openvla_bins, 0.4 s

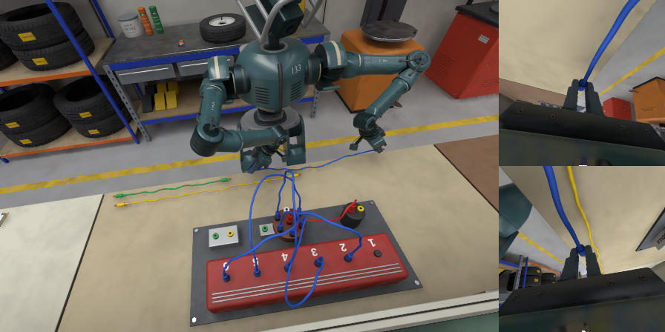R 9 14 980, -48 63 61, 5 71 -70, 14. L 566 -77 983, 63 44 64, -20 -71 68, 14. Base. Camera 832, -8 -64 -76

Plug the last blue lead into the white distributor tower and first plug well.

139 124 89 116 179 114 0 109 136 54 105 84 151 0 128 128 128
